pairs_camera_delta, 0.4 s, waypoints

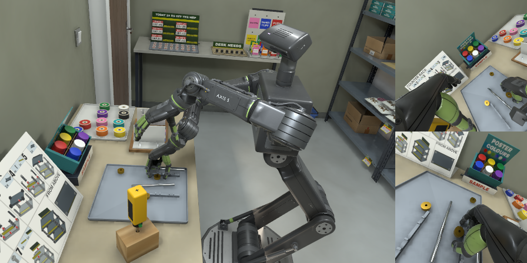R -158 173 1235, -9 96 27, -100 -9 -1, 27, tips 15 18 124, 15 76 125, 6 44 74, -10 40 66, -21 40 59. L -126 15 998, -10 86 50, 99 12 -1, 96, tips 15 12 123, 21 -106 124, 4 -106 125, -13 -107 122, -28 -104 102. Base. Camera 1652, 9 -86 -50

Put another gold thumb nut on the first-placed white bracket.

R: position x=+0 y=+0 z=+0 grip=-9 thumb thumb_x=+0 thumb_y=+6 thumb_z=+0 index index_x=+0 index_y=-8 index_z=+0 middle middle_x=+0 middle_y=+0 middle_z=-1 ring ring_x=+0 ring_y=+0 ring_z=+0 little little_x=+0 little_y=+0 little_z=+0 | L: position x=+0 y=+0 z=+0
